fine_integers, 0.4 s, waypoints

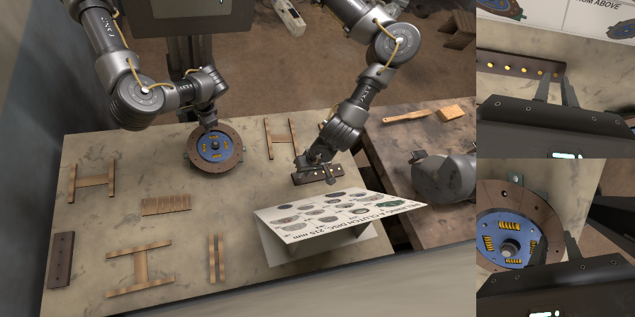R 259 -1 66, -7 -2 -100, -94 -34 8, 33. L 521 321 63, 0 0 -100, -4 -100 0, 22. Base. Camera 803 -69 878, -42 18 -89, 22 97 9
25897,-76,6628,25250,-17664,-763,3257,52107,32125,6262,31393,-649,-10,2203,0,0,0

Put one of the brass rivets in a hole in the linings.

25895,-143,6626,25242,-17693,-746,4257,52094,32082,6287,31398,-650,-8,2203,-2,0,-3
